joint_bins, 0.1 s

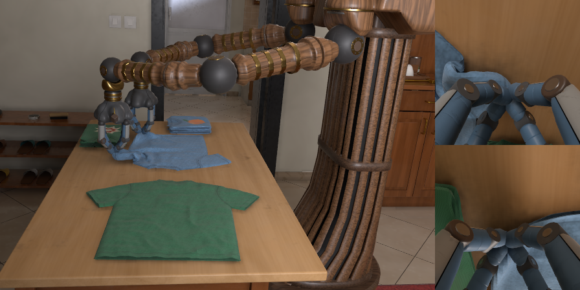R joints 33 78 -93 86 78 -87 -77, 746 -133 33, -1 0 -100, -66 75 1, 3, tips 0 -13 174, 9 -2 172, 2 10 174, -10 -3 173. L joints 24 79 -90 67 79 -86 -83, 830 121 43, 0 0 -100, 60 80 0, 5, tips 0 14 175, 6 2 171, 1 -11 174, -8 -1 173. Torso joints 248. Base. Camera 661 1616 584, -13 -94 -33, -99 11 5

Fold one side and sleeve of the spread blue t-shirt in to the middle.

128 128 128 128 128 128 128 0 128 128 128 128 128 128 128 128 128 128 128 128 127 127 128 126 127 129 127 0 128 128 128 128 128 128 128 128 128 128 128 128 128 128 128 128
